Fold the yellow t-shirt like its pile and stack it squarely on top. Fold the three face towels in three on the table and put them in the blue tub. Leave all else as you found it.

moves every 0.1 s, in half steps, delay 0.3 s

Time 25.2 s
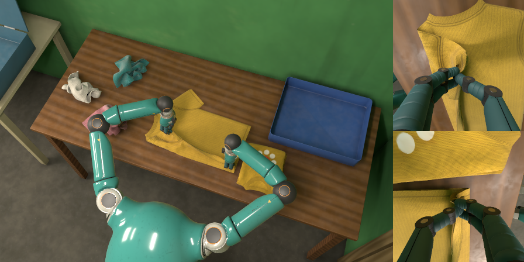C562 R527931431501600500466500406000t500500640i512501643m488506645e575870374 L452921474500600500561500579000t500502642i512494645m488493645e383862448

R502510506e500498500 L507530520502514499500
R504510507 L508530519502514499500
R502510506 L507528518500512500500
R501508504 L505518512500508500500
hold
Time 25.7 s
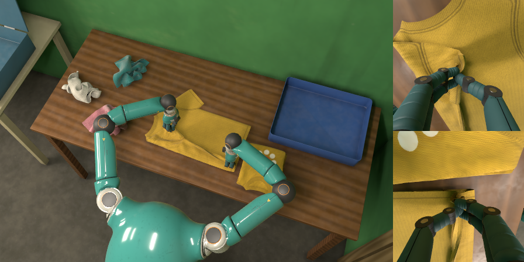C562 R528934433501600500466500406000t500500640i512501643m488506645e575871375 L455929481500600500572500570000t500502642i512494645m488493645e388867450

hold
hold
R500504500 L501508502
R501508502 L503516503
R501510502 L503520503
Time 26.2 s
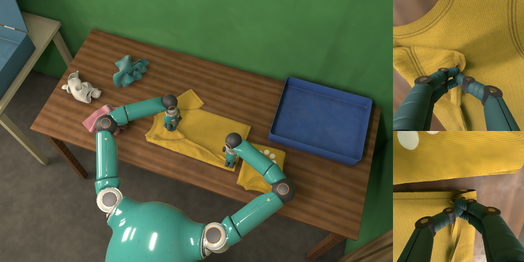C562 R528935434501600500466500406000t500500640i512501643m488506645e575871376 L455932483500600500575500566000t500502642i512494645m488493645e389869451

R501508504t500513493 L505516503i500515493
R501506507t500505497i500497498m500493496 L508510506t500493496i500508496m500509496
R503502510t500489503i500510502m500506500 L511504509t500509501i500495499m500495499
R506500513t500480504i500517503m500515501 L512502511t500519503i500485501m500486501
R505500515t500478505i500517503m500518502 L512500511t500521504i500484502m500484502
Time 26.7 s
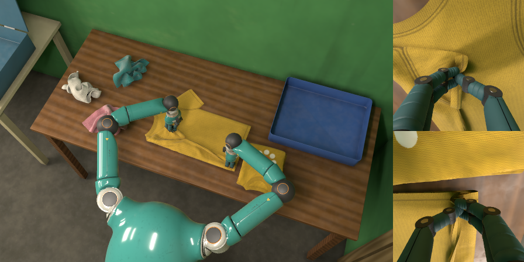C562 R529937434501600500466500406000t500500641i512502643m488506645e574872376 L456935484500600500575500566000t500502642i512494645m488493645e390871452

R505502515i500514502m500513502 L512500511m500488502
R505500515 L512500511t500506501i500494501
R505500512 L512502511i500498500
R506500513 L512502511
R507500518 L514500514
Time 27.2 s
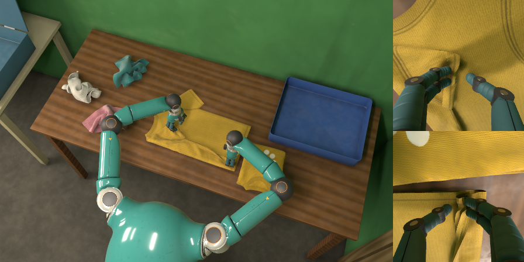C562 R530937438501600500466500406025t500478645i512520646m488521647e574873378 L460936487500600500575500566027t500523645i512479647m488479647e394872452

R507500520 L519500516
R507500520 L520500517m500501500
R507500520 L520502517
R508500522 L518500519
R507500523 L518500519
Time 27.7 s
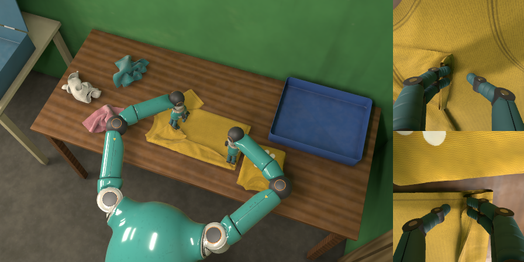C562 R532937442501600500466500406028t500477646i512522646m488522647e572873380 L464936490500600500575500566028t500523645i512478647m488477647e400873452

R507500523 L520500517500500500500
R508500522 L520500517
R508500522501500502500 L520500517
R507498520 L520498517
R506488519 L514490517
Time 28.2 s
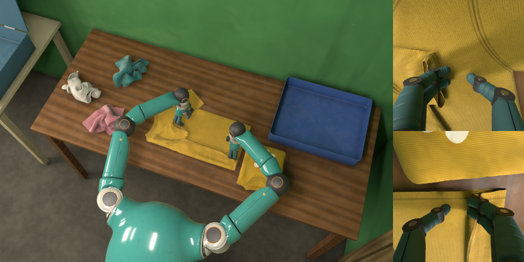C562 R534937448501600500466500406028t500477646i512522646m488522647e570874384 L469936495500600500575500566028t500523645i512478647m488478647e408875452

R506476519 L510478515
R504472517 L509472516
R506472516 L509472516
R507472518 L509474516
R506474516 L509476513
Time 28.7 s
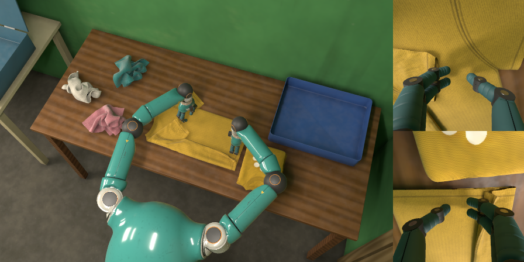C562 R536934454500600500466500406028t500477646i512522646m488522647e568874386 L473933500500600500575500566028t500523645i512478647m488478647e417876451

R502484509 L506484508
hold
hold
hold
hold
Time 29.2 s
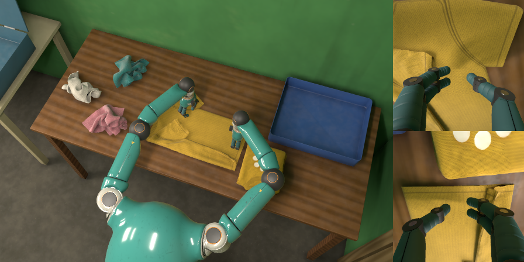C562 R537928457500600500466500406028t500477646i512522646m488522647e565872388 L475927503500600500575500566028t500523645i512478647m488478647e425875448

B501500500
B509500500
B524500500
B540500501
B550500501
B553500501
B548500500
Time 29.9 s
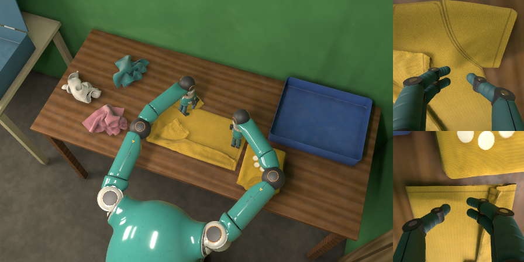C562 R538927460500600501466501406028t500477646i512522646m488522647e567872392 L476926506500600501575499566028t500523645i512478647m488478647e427875452

B537500500
B521500500
hold
hold
hold
